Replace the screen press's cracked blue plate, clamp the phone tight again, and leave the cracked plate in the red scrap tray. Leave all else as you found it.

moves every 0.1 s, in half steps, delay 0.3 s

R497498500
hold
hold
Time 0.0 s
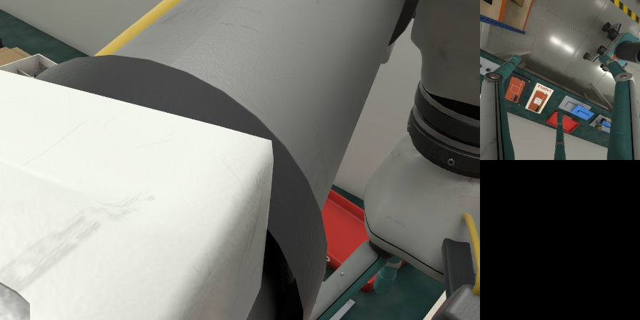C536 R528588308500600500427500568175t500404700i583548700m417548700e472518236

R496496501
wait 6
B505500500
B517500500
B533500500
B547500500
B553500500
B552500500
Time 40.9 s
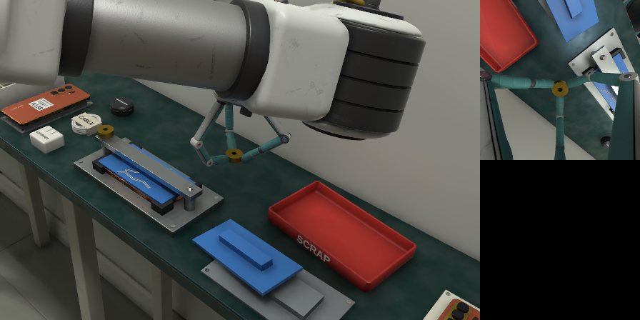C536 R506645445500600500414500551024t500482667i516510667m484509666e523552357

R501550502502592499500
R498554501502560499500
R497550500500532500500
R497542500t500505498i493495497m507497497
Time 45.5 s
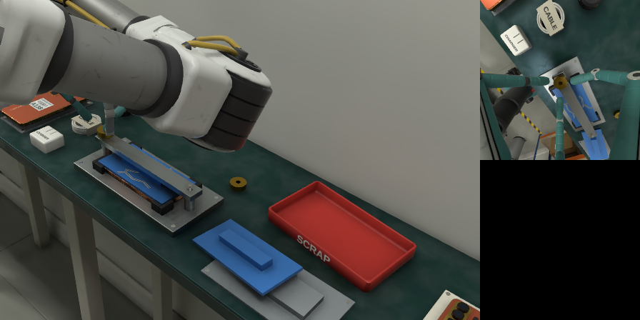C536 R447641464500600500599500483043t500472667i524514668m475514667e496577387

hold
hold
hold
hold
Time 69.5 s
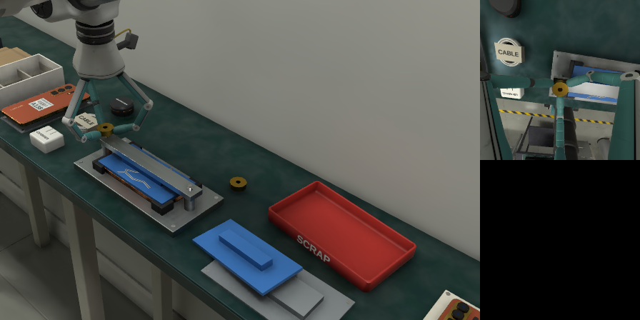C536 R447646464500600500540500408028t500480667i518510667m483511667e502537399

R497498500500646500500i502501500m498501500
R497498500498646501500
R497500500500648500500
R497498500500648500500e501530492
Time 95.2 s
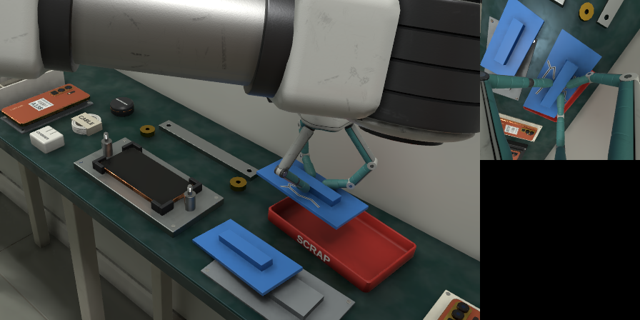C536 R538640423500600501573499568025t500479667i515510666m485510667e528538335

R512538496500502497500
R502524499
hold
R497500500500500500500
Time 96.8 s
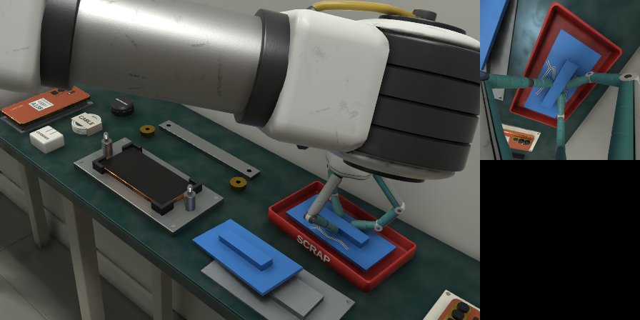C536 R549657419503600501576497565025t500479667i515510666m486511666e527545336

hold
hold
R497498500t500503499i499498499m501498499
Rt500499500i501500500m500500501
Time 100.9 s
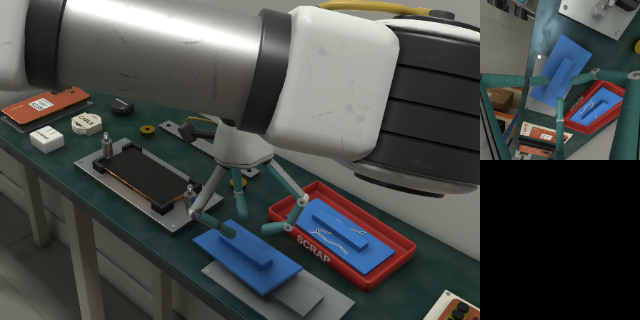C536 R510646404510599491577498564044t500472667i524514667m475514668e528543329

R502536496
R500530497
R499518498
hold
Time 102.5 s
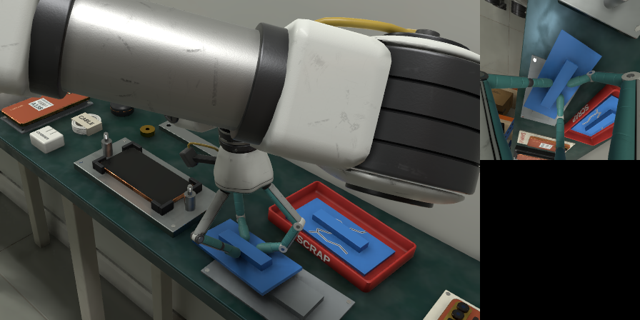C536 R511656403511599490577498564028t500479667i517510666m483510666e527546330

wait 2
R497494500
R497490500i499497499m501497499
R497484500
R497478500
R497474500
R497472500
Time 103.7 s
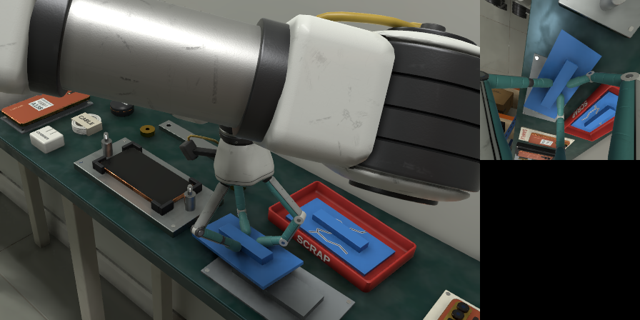C536 R511652403511599490577498564027t500479667i516510666m484511666e527545329

hold
R497476502500498500500t500506497i499496499m502496499
R492454506501498502500m502495499
R479436522502496503500
R460432539502494503500i498496499e505474522
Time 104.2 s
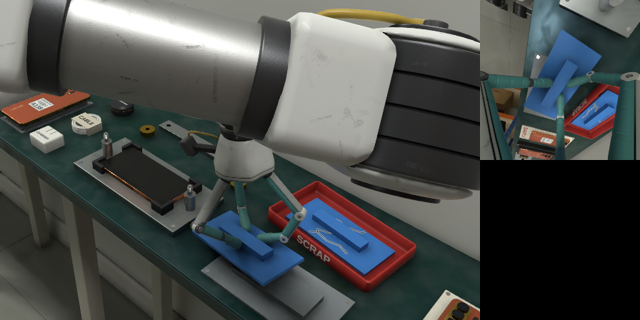C536 R511651403511599490577498564027t500479667i516510666m484511666e527544329

R436448561504492505500e504480553
R421468580504492505500
R408486590505492506500
R406494594505492506500
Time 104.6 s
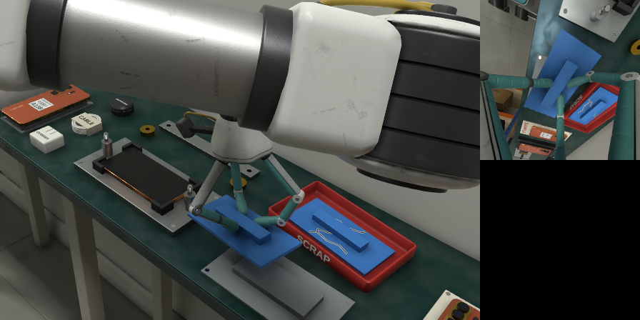C536 R509643405510599491576498565026t500479666i516510666m484510667e528541330

R405496596505492506500
R405496596505492506500e478518601
R403496594506492508500e474516597
R407498592508492507500e470512595
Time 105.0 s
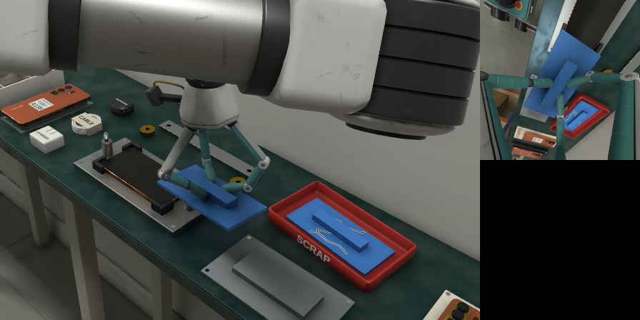C536 R494640421507600494572499569026t500479666i516510667m484510667e527543349

R414504585507492505500
R424514575507494505500
R441530557504494505500
R459542538504496505500i499495498m501495498
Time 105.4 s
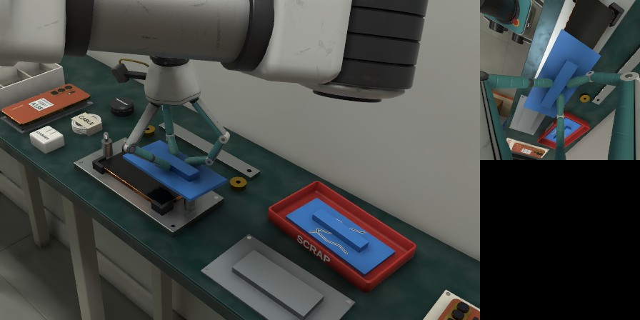C536 R480640435504600497570500572026t500479666i516510667m484510667e523544362

R476546519502496503500
R489540509
R496526501
hold
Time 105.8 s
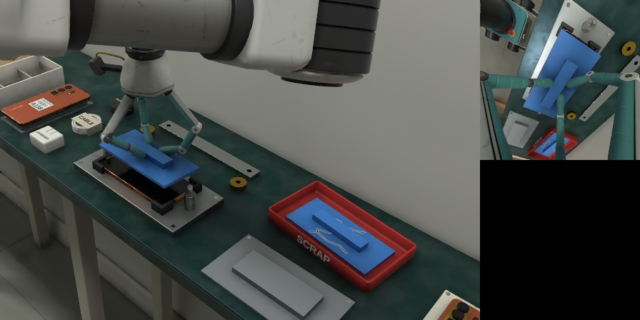C536 R469644446501600499567500574026t500479666i516510667m484510667e518549373

R497502500
R497498500502500499500
hold
hold
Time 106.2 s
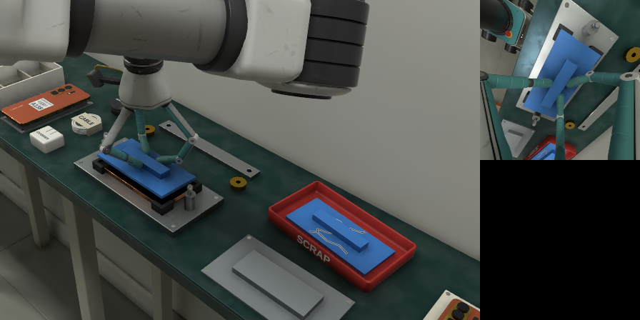C536 R468649447500600500566500575026t500479666i516510666m484510667e517552373

hold
hold
hold
hold
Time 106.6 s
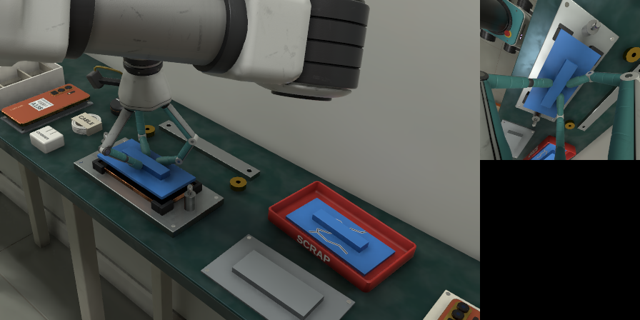C536 R468650447501600500566499575026t500479666i516510666m484510667e517552373

R497500500503500498500
R496504501506500495500
R496506501
R497508500
R498508501
R498508501
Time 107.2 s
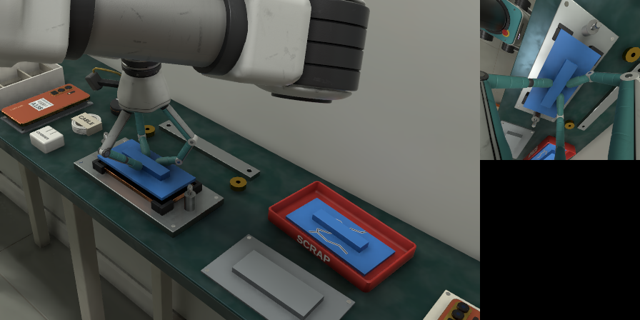C536 R468650447502600503566496575026t500479666i516510666m484510667e517553373

R497508500
R497508500
hold
hold
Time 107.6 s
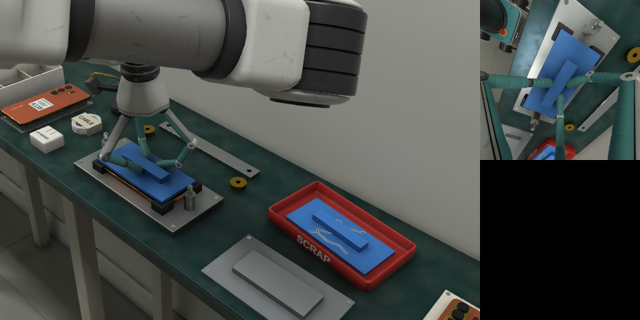C536 R468652447503600503566496575026t500479666i516510666m484510667e516554373

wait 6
Rt500503499i500498499m501498499
Rt500501500i499500500m501500500
Rt500499500i501500500m499500500
Rt500498500i502501500m498501500
Rt500497500i503501500m497501500
hold
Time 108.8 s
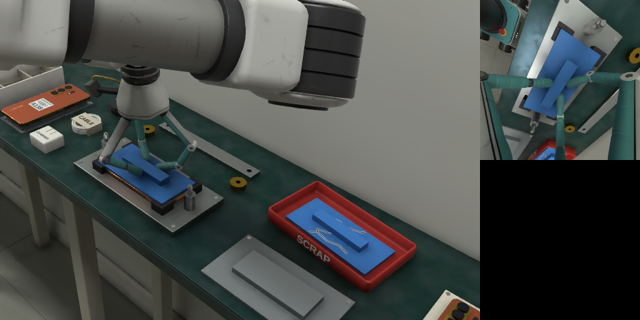C536 R468653447503600503566496575028t500478667i516510666m484511667e516555373

Ri502501500m497501500
Ri502501500
Ri502501501
Rt500500501m499500501
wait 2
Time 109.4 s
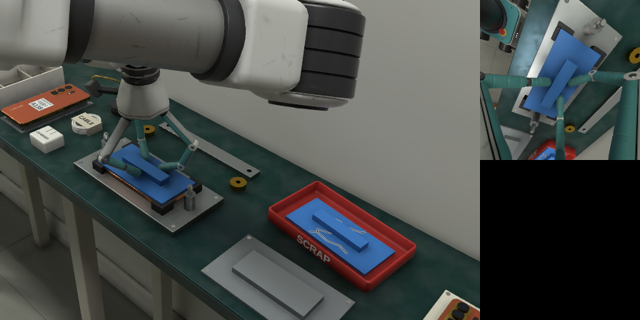C536 R468653447503600503566496575035t500475667i520512667m480512667e516555373

hold
R497478500e508482497
R501458504
R516442520
R535440541498500501500t500498500i502501500m498501500
R558452567t500495500i505502500m495503500
R573468585497500502500
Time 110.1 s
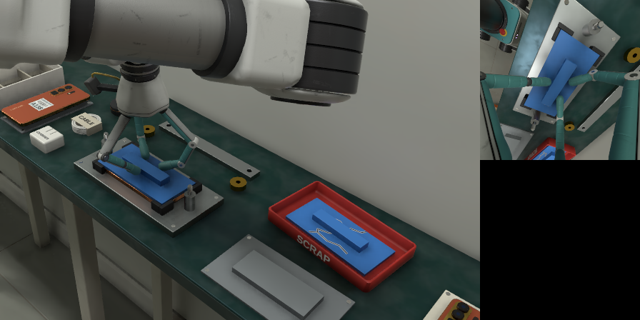C536 R469649448503600503566496575036t500475668i521513667m479512668e517551373

R579486593e480482546
R580496595497500502500e474488554
R574510587
R565524576498500501500
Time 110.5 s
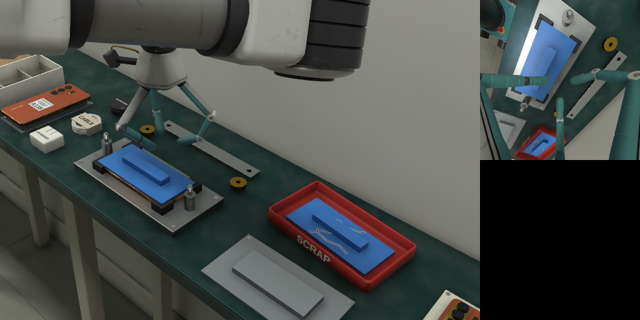C536 R476643456502600502566497575046t500471668i525514668m475515668e517548376

R550538557
R534546540
R517546522
R507538509
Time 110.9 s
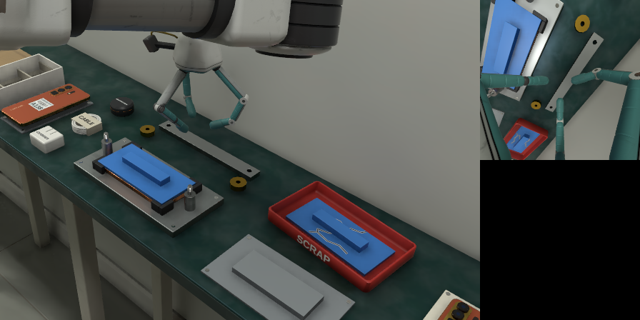C536 R489644471500600500566500575047t500470668i526515668m474515668e512547385

R501526502
hold
R497502500500498500500
hold
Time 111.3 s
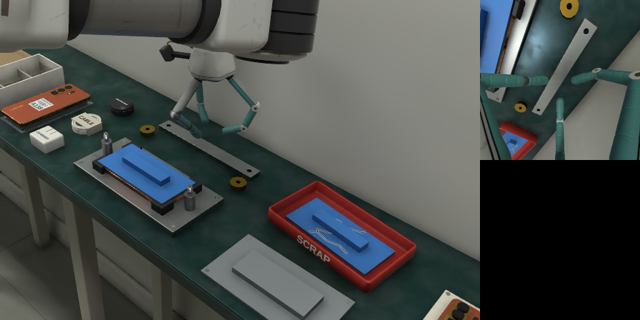C536 R494651476500600500566500575047t500470668i526515668m474515668e508552389

hold
hold
hold
hold
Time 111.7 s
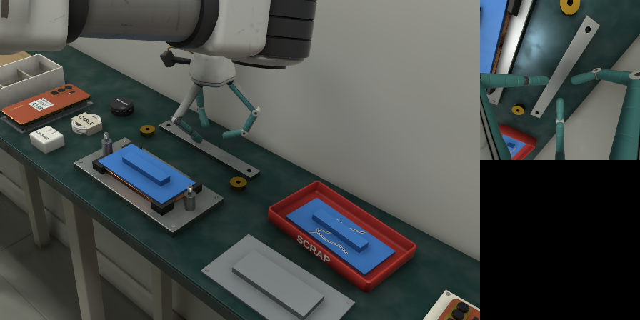C536 R494653476500600500566500575047t500470668i526515668m474515668e507553389

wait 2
R497510500
R497522500
R497532500
R496536501e488514507
R498532501
R498524501
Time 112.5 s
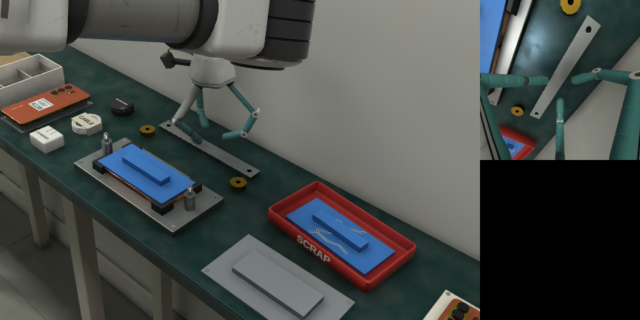C536 R494655476500600500566500575047t500470668i526515668m474515668e507553389

R497514500
R497506500
hold
Rt500503500i497499500m502499500
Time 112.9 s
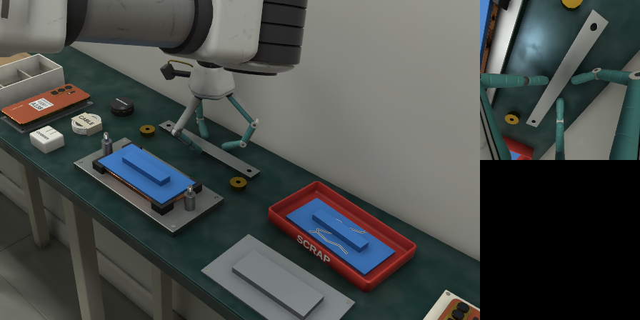C536 R494660476500600500566500575047t500470668i526515668m474515668e505556390

Rt500505500i495498500m504498500
Rt500505500m504498500
Rt500501500i500499500m501499500
Rt500502498i498498498m502498498
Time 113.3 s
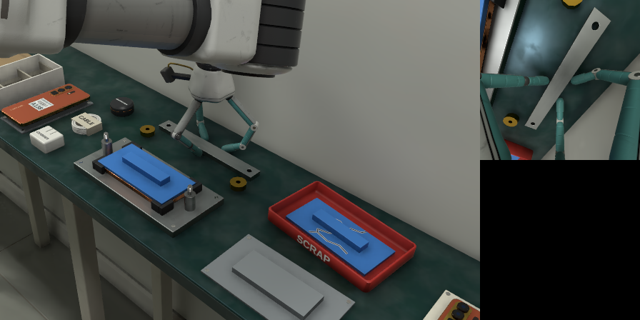C536 R494661476500600500566500575044t500472668i524514667m475515668e505556390

Rt500504498i496497498m504498498
hold
Rt500505499m503498499
Ri497497499m502497499
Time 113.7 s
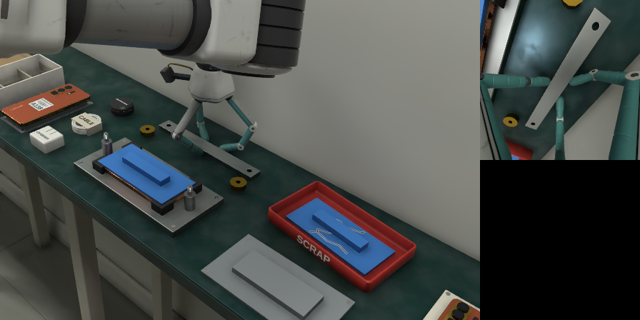C536 R494661476500600500566500575038t500474667i521512667m478513667e505556390

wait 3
R497496500
R497492500
R497484500
R497478500
R497472500t500505498i499496499m501497499
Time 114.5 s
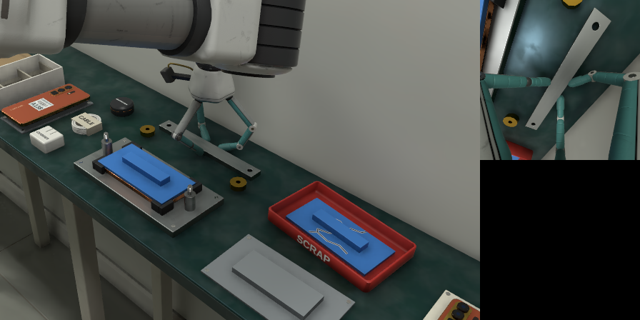C536 R494661476500600500566500575034t500475667i519512667m481512666e505556390

R499474498
R499478498
hold
hold
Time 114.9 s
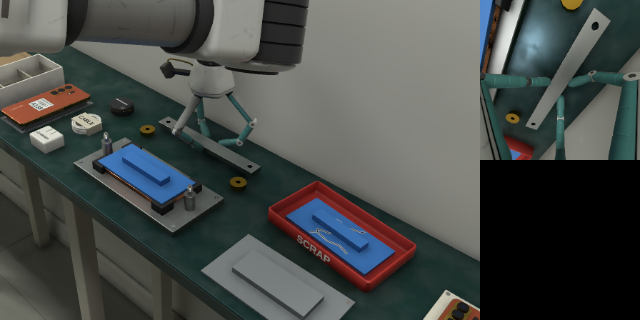C536 R494658476500600500566500575034t500475667i519512667m481512666e506555390

hold
hold
R497476500t500507496i498495498m501496499
R495456497m501495499
R484432487t500506497
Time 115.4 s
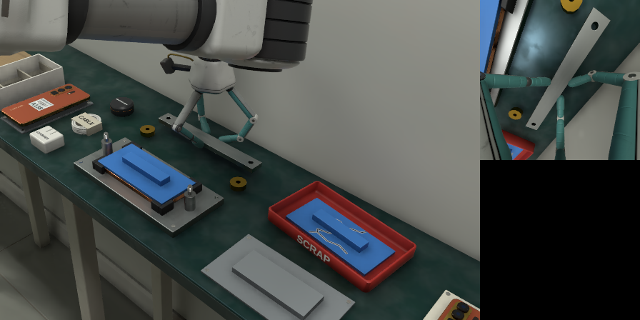C536 R494657476500600500566500575034t500475667i519512667m481512666e506554390

R471422472500502500500
R453426450t500506498i496497498m504497498e536460464
R435442431e537468456
R423464415e534480453
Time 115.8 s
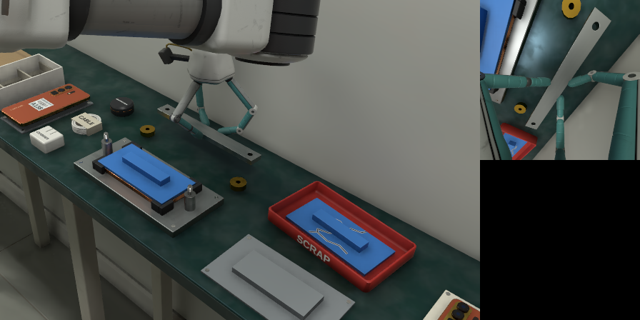C536 R493650475500600500566500575034t500475667i519512667m481512667e508551388

R418482409e530492451
R421492412
R428496422
R437500433i498495498m502496498
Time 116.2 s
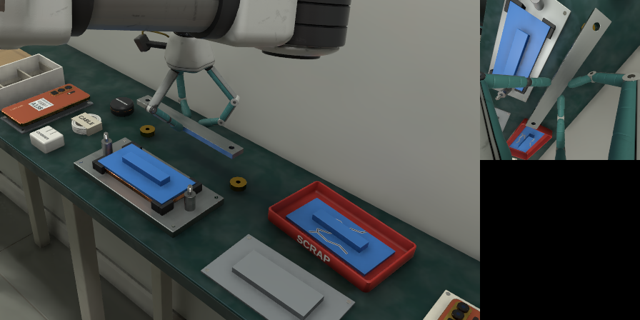C536 R483641464500600501566499575032t500476667i517513666m482513667e514546382

R448504444
R462510461
R476516476498500501500
hold
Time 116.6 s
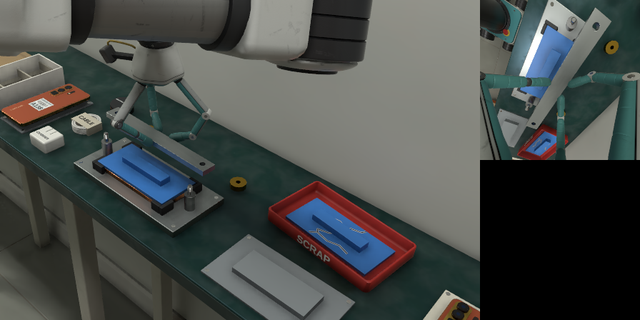C536 R472641452500600501567499575032t500475667i517512666m482512666e517546375

hold
hold
R497498500
hold
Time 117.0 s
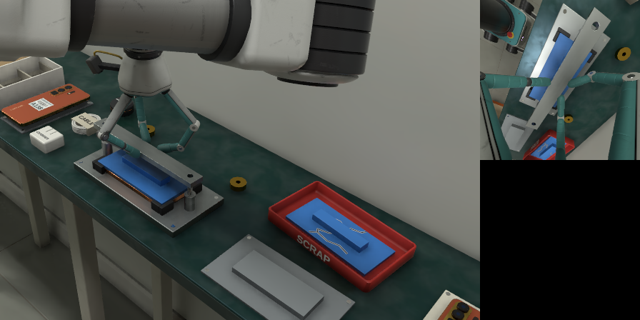C536 R468644447500600500566500575032t500475667i518512666m482512666e518549373

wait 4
R497500500
R497504500
R497506500
R497506500
R497506500
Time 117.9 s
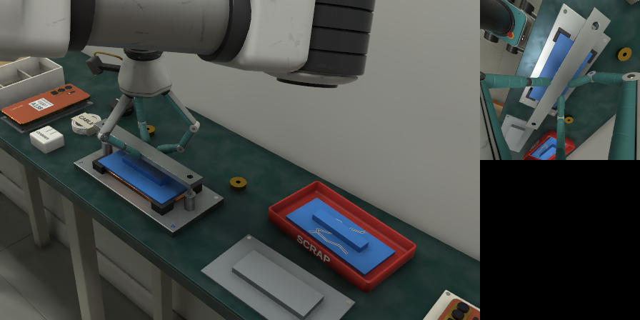C536 R468644447500600500566500575032t500475667i518512666m482512666e518549373

R497508500
R497508500
R497506500
R497506500i497497498
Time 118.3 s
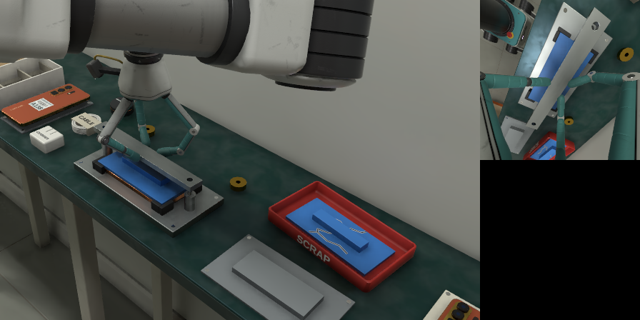C536 R468645447500600500566500575032t500475667i518512666m482512666e517550373

R497506500
hold
hold
hold
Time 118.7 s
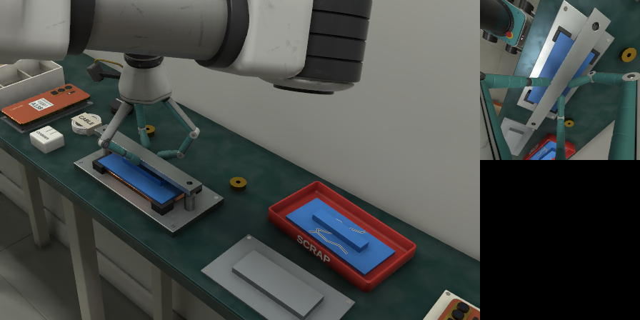C536 R468647447500600500566500575032t500475667i517512666m482512666e517551373

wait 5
R497498500
R497500500
R497502500i499496498
R497504500
R497506500
R497506500
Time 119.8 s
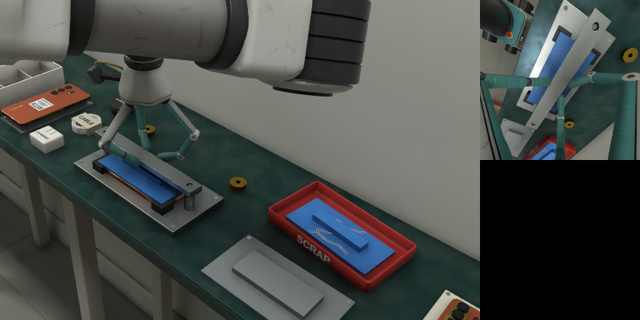C536 R468648447500600500566500575032t500475667i517513666m482512666e517551373

R497506500
R497506500
hold
hold
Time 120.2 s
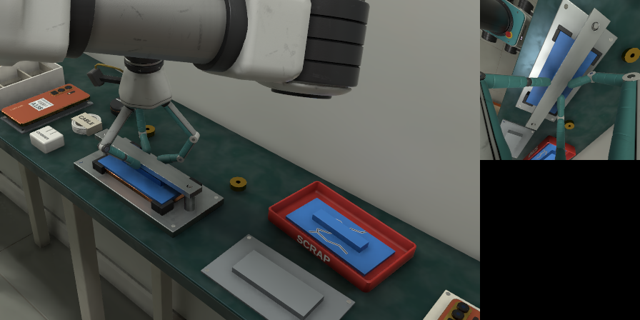C536 R468649447500600500566500575032t500475667i517512666m482512666e517552373

hold
hold
hold
hold
hold
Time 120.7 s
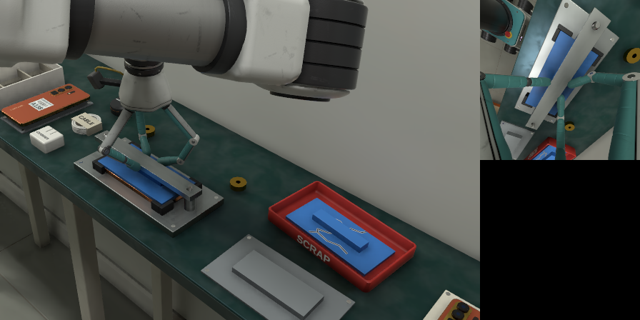C536 R468650447500600500566500575032t500475667i517512665m483512666e516553373

hold
Rt500503499i499498500m501498500
Rt500501500i499500500m501500500
Rt500499500i501500500m499500500
Rt500498500i502501500m498501500
Rt500498500i503501500m497501500
Rt500498500
Ri503501500m497501500
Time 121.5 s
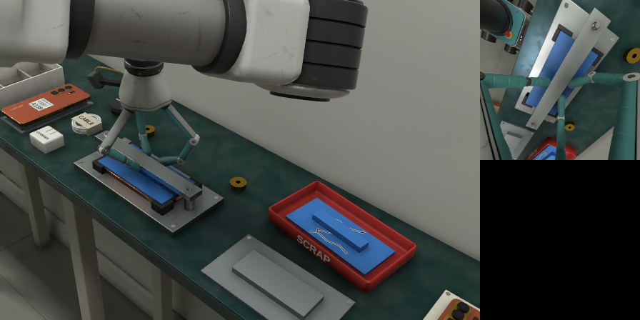C536 R468650447500600500566500575034t500474667i517513666m482513666e516553373

Rt500500499i503501501m497500501
Rt500501500i503500501
Rm498500501
hold
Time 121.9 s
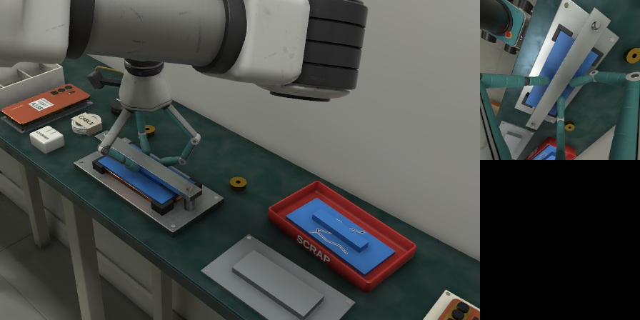C536 R468650447500600500566500575040t500472667i521514666m479514666e516553373

Ri501500501
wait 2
R497478500500492500500e506480501
R500458500500482500500
R513444500500452500500
R528444500500422500500
R547456498500398500500
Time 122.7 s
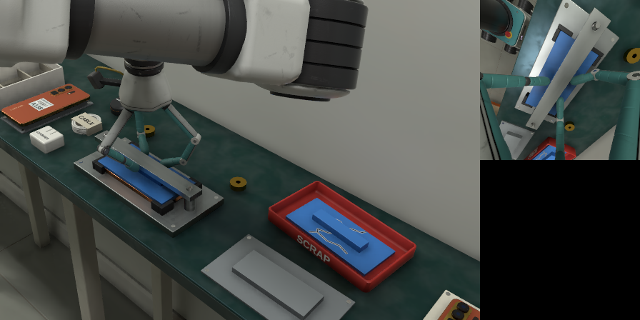C536 R468650447499600500566500575042t500473667i524514668m476514667e517552374

R557468498500388500500e518450478
R564480498500386500500e517456476
R567486498500384500500e514464479
R570492498500384500500e515470473
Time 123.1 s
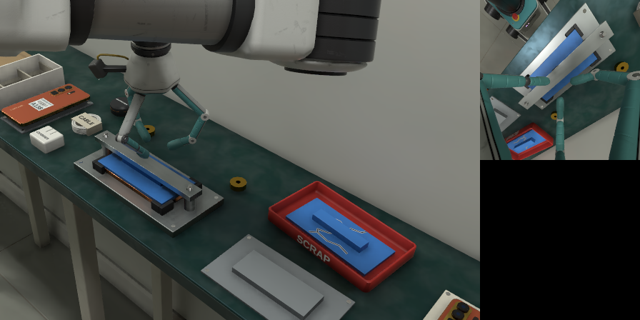C536 R472641447499600500535500594042t500473667i524514668m476514667e519545372

R570494498502384499500e511476479
R570498498502384499500e511478476
R570500498502384499500e508482484
R568506500500384497500e508486481
